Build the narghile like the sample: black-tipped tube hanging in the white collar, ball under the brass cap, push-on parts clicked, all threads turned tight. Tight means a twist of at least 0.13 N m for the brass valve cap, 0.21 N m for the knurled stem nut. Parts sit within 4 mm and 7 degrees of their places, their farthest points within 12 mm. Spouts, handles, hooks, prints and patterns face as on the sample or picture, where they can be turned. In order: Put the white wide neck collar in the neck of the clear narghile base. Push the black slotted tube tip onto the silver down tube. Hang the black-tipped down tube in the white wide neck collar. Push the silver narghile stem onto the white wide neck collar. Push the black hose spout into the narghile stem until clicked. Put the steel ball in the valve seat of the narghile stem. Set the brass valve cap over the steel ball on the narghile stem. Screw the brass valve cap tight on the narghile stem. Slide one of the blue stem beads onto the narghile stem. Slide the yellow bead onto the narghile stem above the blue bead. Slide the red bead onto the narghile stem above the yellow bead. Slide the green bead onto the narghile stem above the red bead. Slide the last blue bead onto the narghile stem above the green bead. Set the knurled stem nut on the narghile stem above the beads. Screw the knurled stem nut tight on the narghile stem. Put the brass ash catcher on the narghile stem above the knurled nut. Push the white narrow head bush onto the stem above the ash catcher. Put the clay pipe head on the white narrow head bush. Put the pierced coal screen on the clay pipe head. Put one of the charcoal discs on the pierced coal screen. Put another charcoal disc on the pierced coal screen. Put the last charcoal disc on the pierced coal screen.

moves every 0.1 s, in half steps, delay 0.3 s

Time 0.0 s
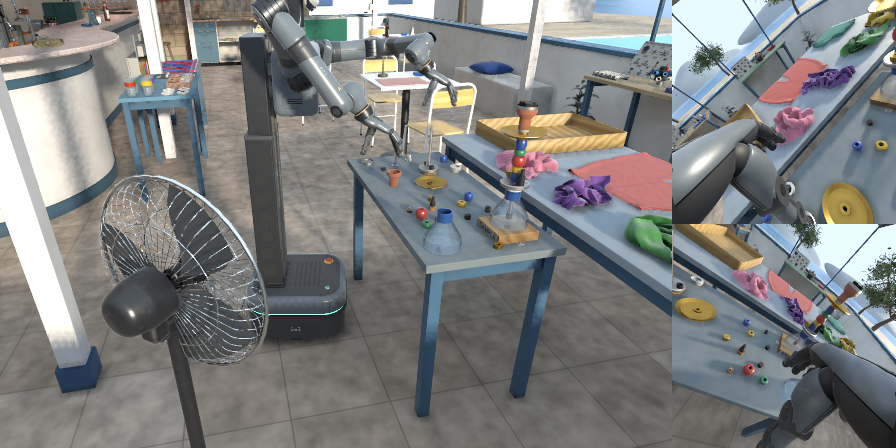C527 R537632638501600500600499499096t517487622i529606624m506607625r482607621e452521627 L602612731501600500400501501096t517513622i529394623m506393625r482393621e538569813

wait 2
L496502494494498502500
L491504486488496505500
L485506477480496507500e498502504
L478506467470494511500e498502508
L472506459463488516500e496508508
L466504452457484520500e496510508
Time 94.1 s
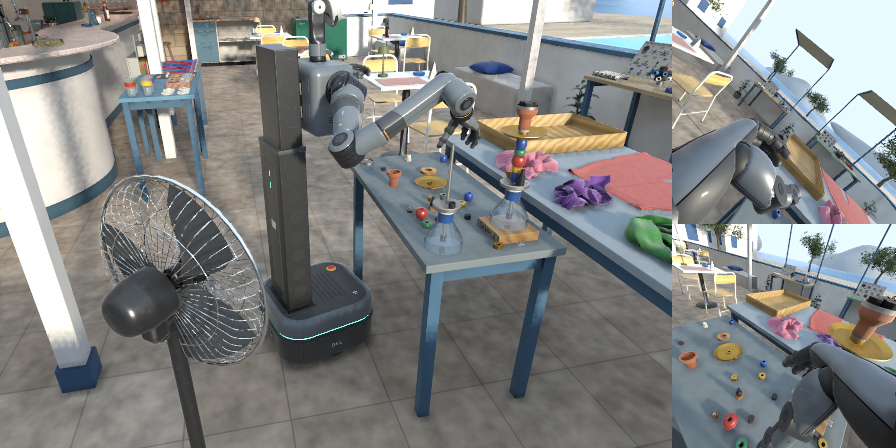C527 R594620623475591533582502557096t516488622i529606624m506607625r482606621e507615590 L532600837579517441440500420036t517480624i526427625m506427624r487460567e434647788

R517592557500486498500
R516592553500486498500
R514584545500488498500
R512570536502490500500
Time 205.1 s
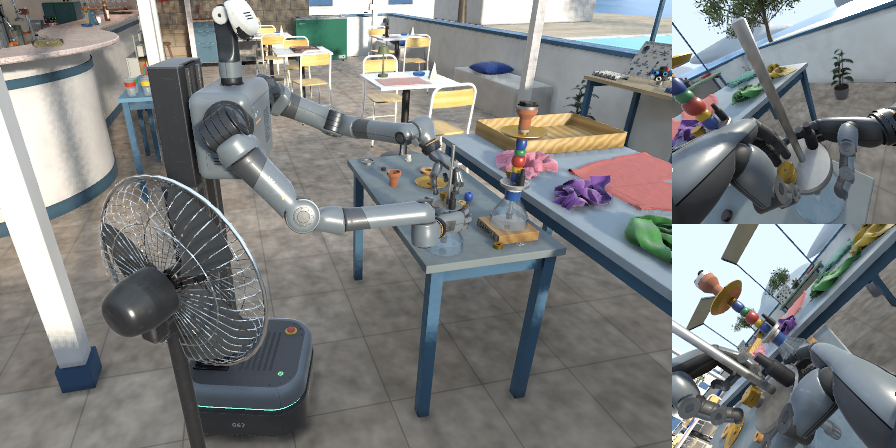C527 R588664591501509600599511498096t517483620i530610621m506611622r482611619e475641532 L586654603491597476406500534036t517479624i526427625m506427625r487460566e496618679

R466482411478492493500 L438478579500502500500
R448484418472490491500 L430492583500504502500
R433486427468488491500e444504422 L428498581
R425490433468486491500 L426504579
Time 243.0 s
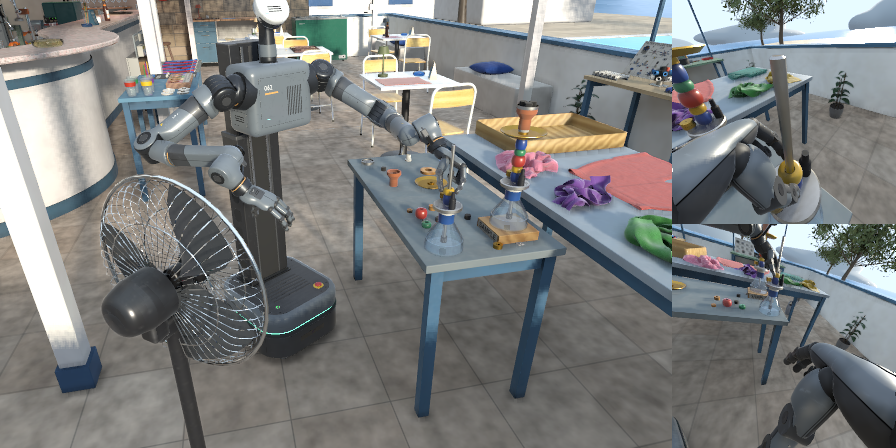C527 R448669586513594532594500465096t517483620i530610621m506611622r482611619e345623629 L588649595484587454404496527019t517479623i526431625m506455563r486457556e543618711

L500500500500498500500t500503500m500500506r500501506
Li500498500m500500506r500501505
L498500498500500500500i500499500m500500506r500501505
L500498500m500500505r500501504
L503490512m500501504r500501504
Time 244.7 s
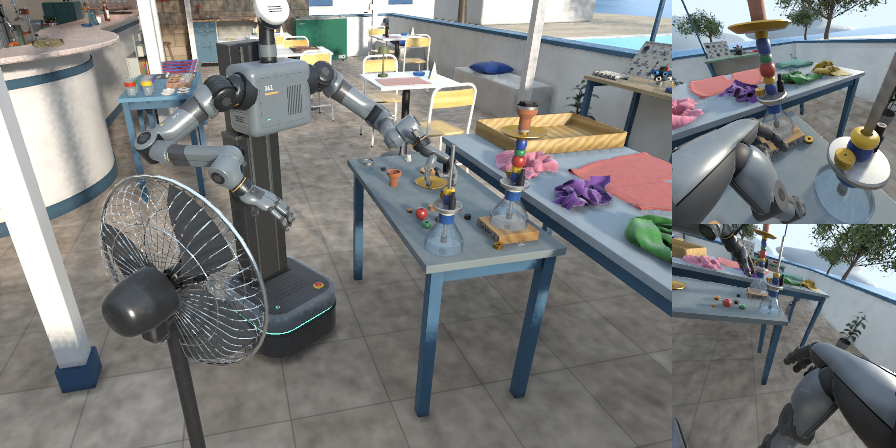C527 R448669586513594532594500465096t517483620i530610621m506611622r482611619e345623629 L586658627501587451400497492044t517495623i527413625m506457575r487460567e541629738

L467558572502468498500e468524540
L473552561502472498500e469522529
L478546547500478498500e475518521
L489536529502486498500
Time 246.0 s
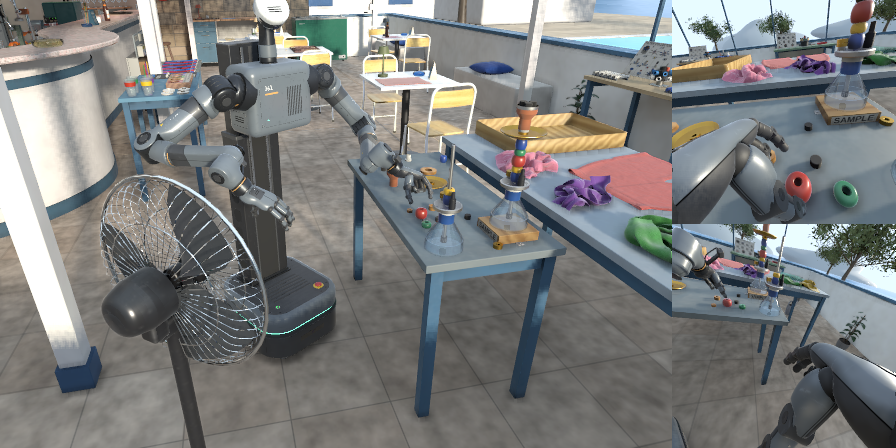C527 R448669586513594532594500465096t517483620i530610621m506611622r482611619e345624629 L576683654525587456413500451044t517495623i527413625m506457575r487460567e527641752

L506534492t500496500i500504500
L504530496t500491500i499509500m500500498r500500498
L500528498t500499500i500503500m500500501r500500501
L498526500t500494500i499507500m500500499r500500499
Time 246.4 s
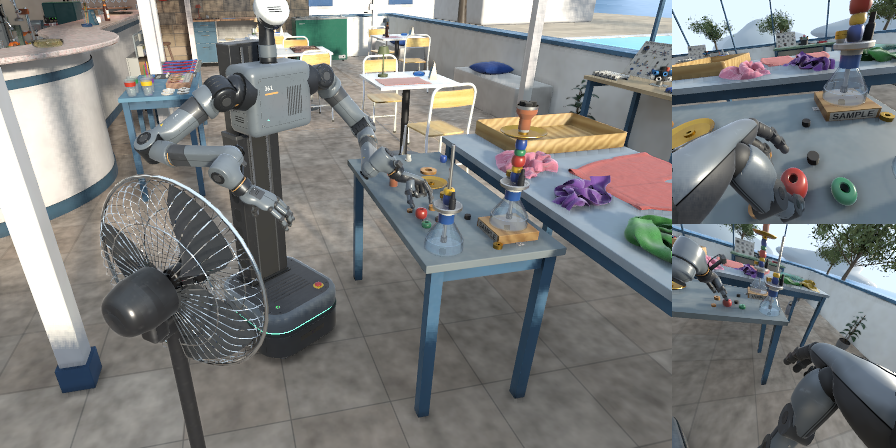C527 R448669586513594532594500465096t517483620i530610621m506611622r482611619e345624629 L577688652525587457413500451038t517491623i527417625m506456574r487460566e526642750

L500522502t500502500i500499500m500500501r500500502
L500514502i500498500r500500501
Lm500500501e504496500
L500500500
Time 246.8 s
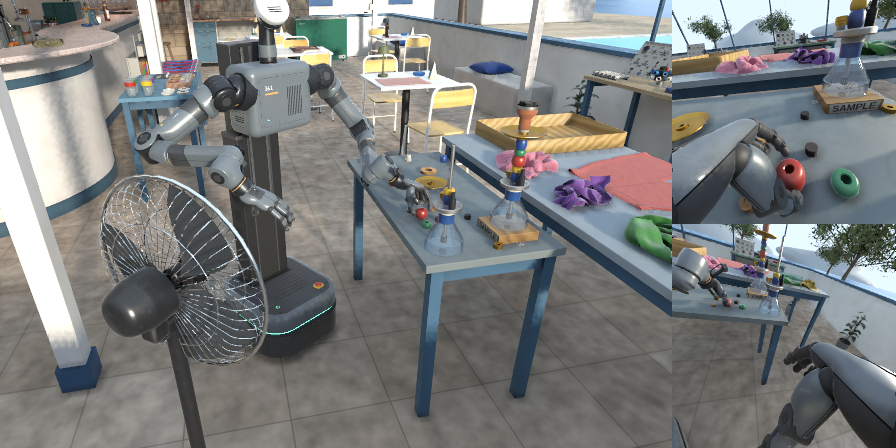C527 R448669586513594532594500465096t517483620i530610621m506611622r482611619e345624629 L577694652525587457413500451031t517486623i526422625m506456574r487460566e525644748

hold
Lt500497500i500503500
Lt500494500i499505500
hold
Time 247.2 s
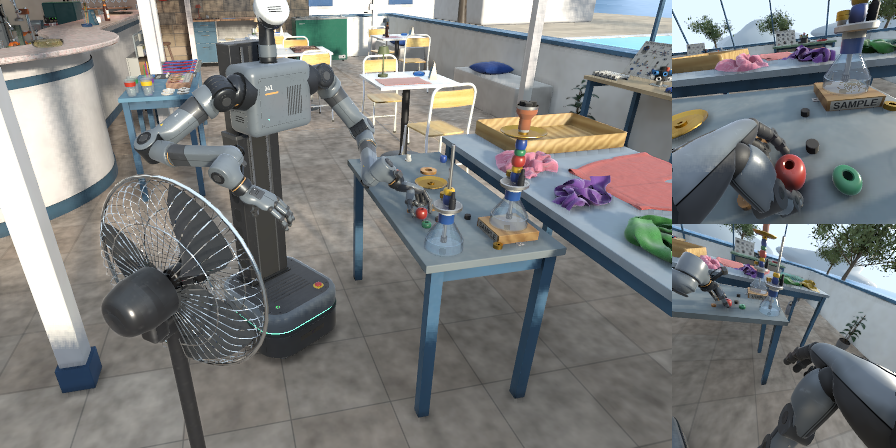C527 R448669586513594532594500465096t517483620i530610621m506611622r482611619e345624629 L577697652525587457413500451033t517488623i527420625m506456575r487460567e525643748

Lt500495500i499505500
Li499505500
Lt500497500
Lt500499500i500502500
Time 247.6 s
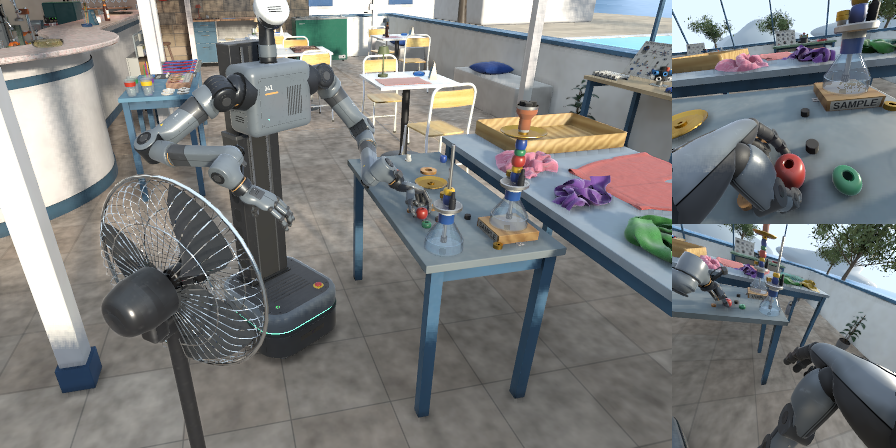C527 R448669586513594532594500465096t517483620i530610621m506611622r482611619e345624629 L577697652525587457413500451027t517483623i526424625m506456575r487460567e525643748

Lt501493499i500507498m500500498r500500498
L500498500t501487498i499513497m500500497r500500497
L500484500t502485497i499514496
L500462498t502484497i499515497m500500497r500500497
L502438490500506500500m500500497r500500497
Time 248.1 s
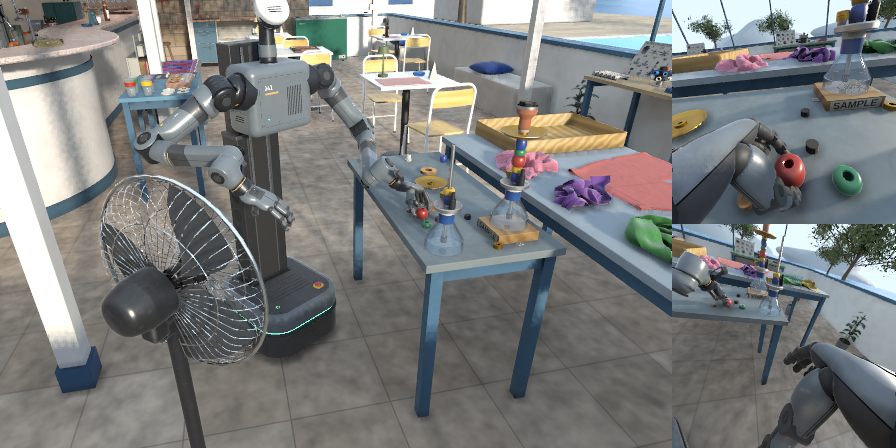C527 R448669586513594532594500465096t517483620i530610621m506611622r482611619e345624629 L577697652525587457413500451023t516482623i526427625m506456575r487460566e525643748

L505418478500510500500m500500497e524480499
L508408464500514500500m500500497r500500497e531476487
L510406454500516500500e531476477
L508408450500516500500t503484497m500500497r500500497e531478467
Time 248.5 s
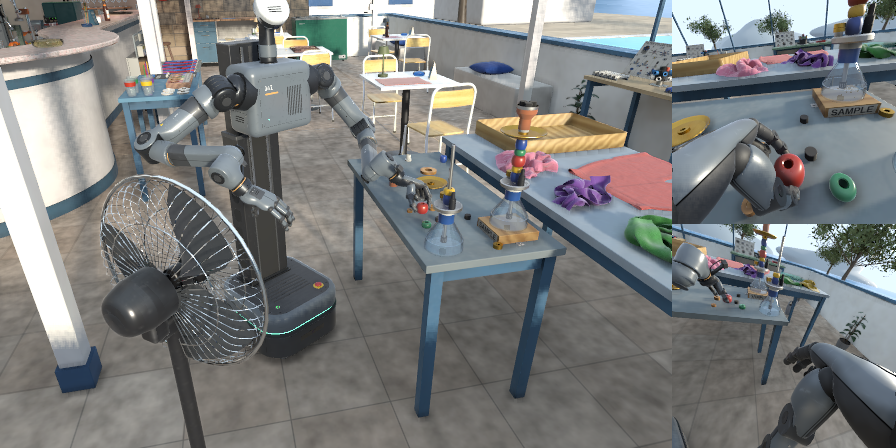C527 R448669586513594532594500465096t517483620i530610621m506611622r482611619e345624629 L577689651524587456412500452021t516480623i526429625m506456571r487460563e526642749

L510408450500514500500e530476463
L512408447500516500500e530474459
L510406446500516500500i499515496m500500497r500499498e528472455
L510406446498516500500e528468453
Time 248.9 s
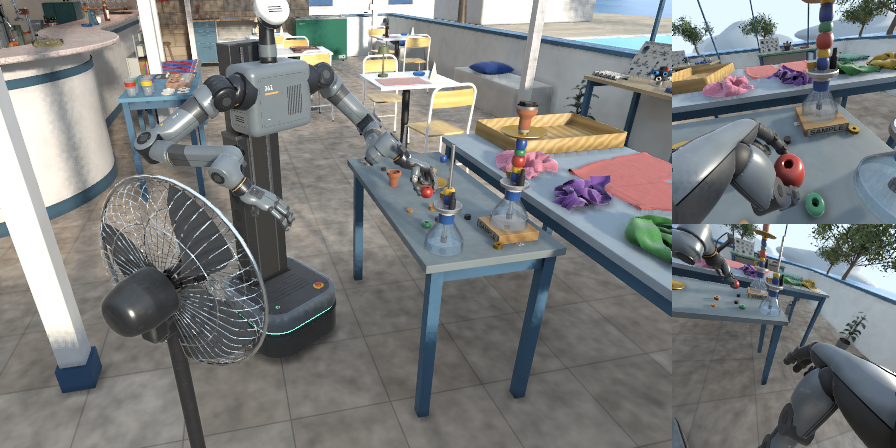C527 R448669586513594532594500465096t517483620i530610621m506611622r482611619e345624629 L579669642519587454407500462021t515480623i526429625m506456568r487460560e533637744

L512408447500516500500e528464451
L512408447500516500500t504484497m500499499r500498499e526462449
L512408449498516500500e524460449
L512406451498514500500e520456449
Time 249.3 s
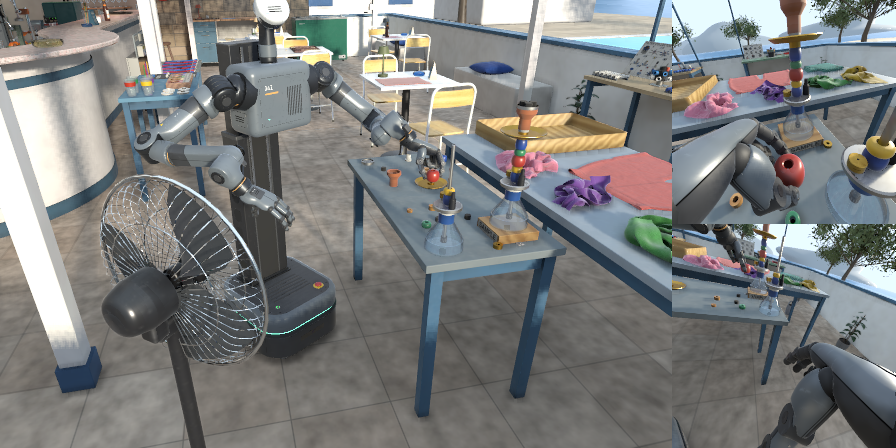C527 R448669586513594532594500465096t517483620i530610621m506611622r482611619e345623629 L581648630513587452404500474021t515480623i526429625m506456564r487459557e539631734

L514404453500514500500e520450449
L516404455500516500500
L516406459498516500500
L517414467498514500500
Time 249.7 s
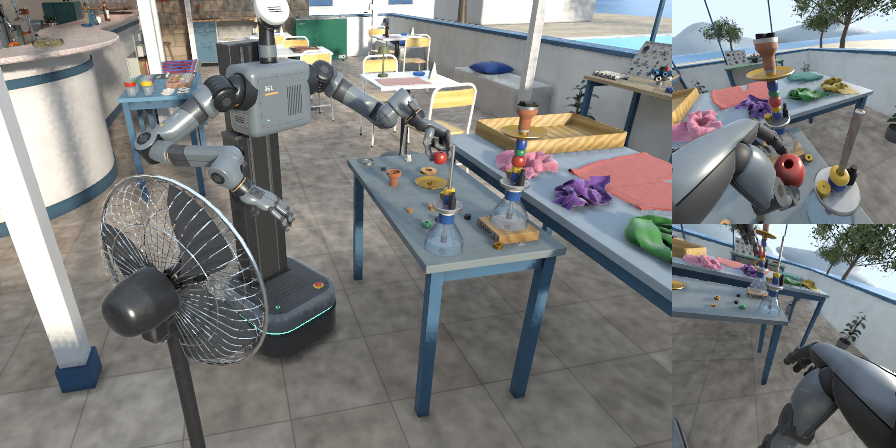C527 R448669586513594532594500465096t517483620i530610621m506611622r482611619e345623629 L583628619507587450401500485022t516480623i526429625m506455563r486457556e544622723

L515430473500510500500
L511456477500508498500
L507480480
L503494488500502500500
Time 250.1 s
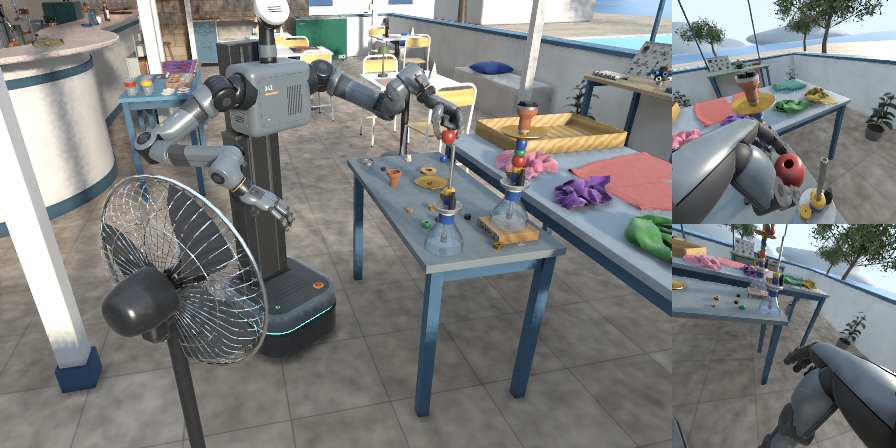C527 R448669586513594532594500465096t517483620i530610621m506611622r482611619e345624629 L586608610501587450400499497022t516480623i526429625m506455563r486457556e547611713

hold
L500498502498500500500
hold
hold
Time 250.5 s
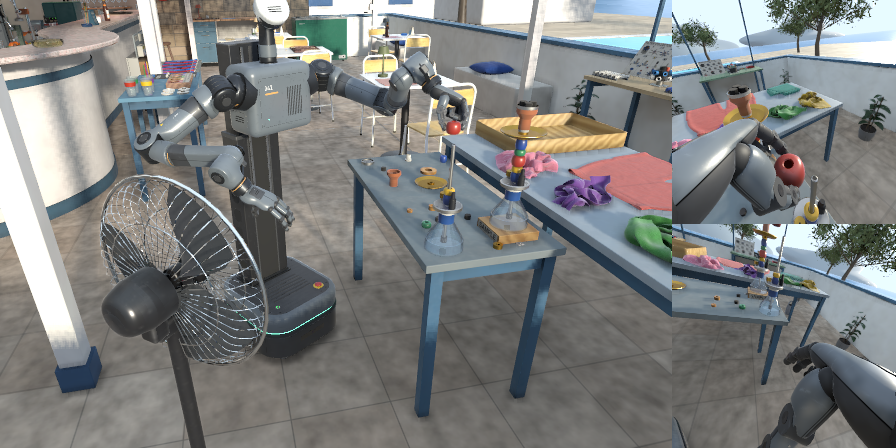C527 R448669586513594532594500465096t517483620i530610621m506611622r482611619e345624629 L588602605499587450400500501022t516480623i526429625m506455563r486457556e547606708

hold
hold
L499502484502500500500
L498506466
L498512454
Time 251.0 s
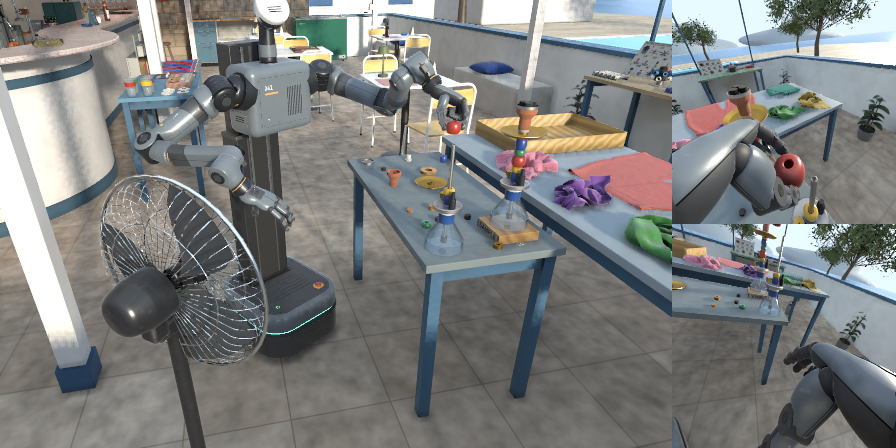C527 R448669586513594532594500465096t517483620i530610621m506611622r482611619e345624629 L588602605499586450400500501022t516480623i526429625m506455563r486457556e547606708

L496516452
L497520468500500500500
L500526490
L502536502e500514510
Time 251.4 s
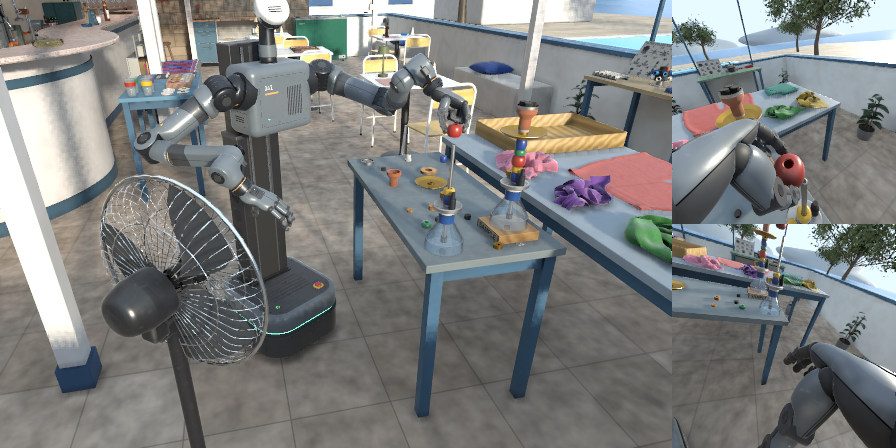C527 R448669586513594532594500465096t517483620i530610621m506611622r482611619e345624629 L588603599499587451400500501022t516480623i526429625m506455563r486457556e546605703

L502546504e501518514
L502570502e497530516
L502590500e493540516
L502598500e491542516
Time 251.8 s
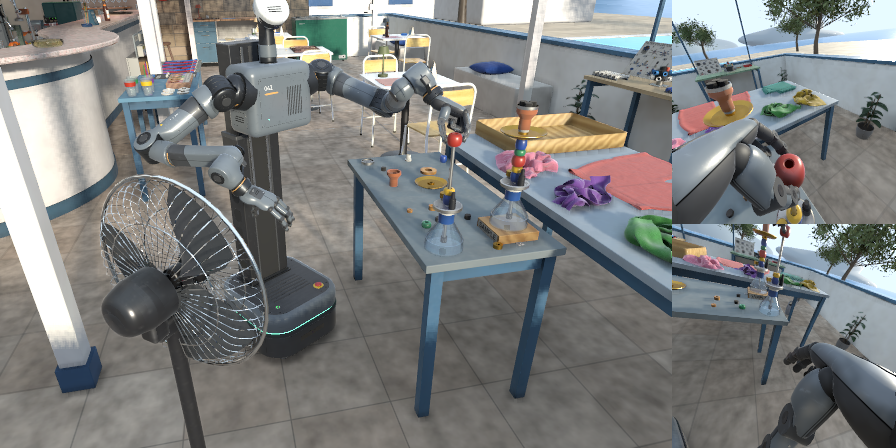C527 R448669586513594532594500465096t517483620i530610621m506611622r482611619e345623629 L587609595499587451400500501022t516480623i526429625m506455563r486457556e544606701

L500594502e489538515
L500580502e488532511
L500564500e490524506
L500544500
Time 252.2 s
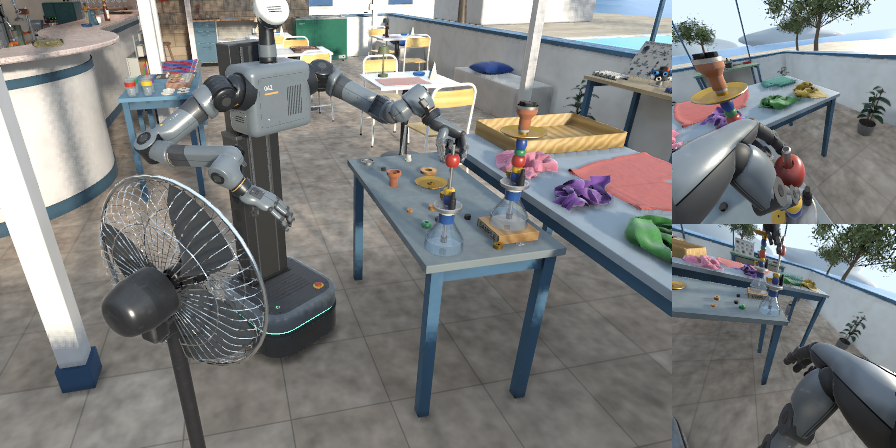C527 R448669586513594532594499465096t517483620i530610621m506611622r482611619e345624629 L587627595499587451400500501022t516481623i526429625m506455563r486457556e543614705

L500526500t503488498i499511497
L500512502t501496499i500504499
Lt500501500i500499500
Li500499500
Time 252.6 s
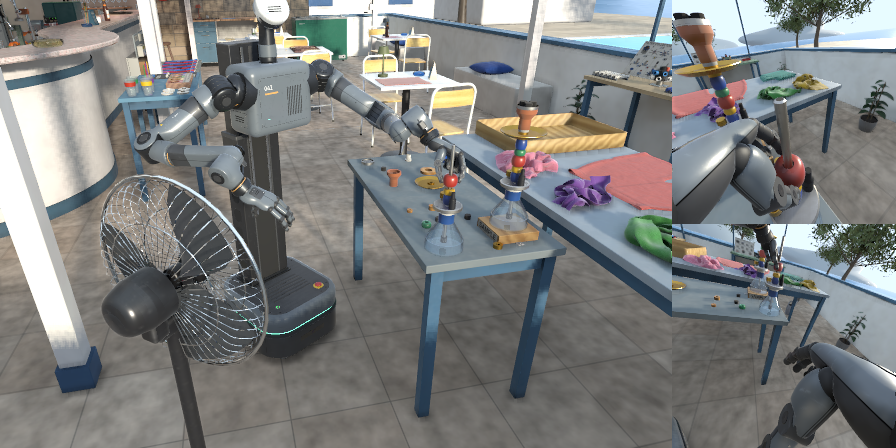C527 R448669586513594532594500465096t517483620i530610621m506611622r482611619e345624629 L587641595499587451400500501022t516481623i526429625m506455563r486457556e541619706

Lt500502500i500498500
L500500498t500502500i500498500
L500500498t500505500i501494500m500501502r500501502
Lt500506500i501493500m500501505r500501505
Lt500504500m500500506r500501505
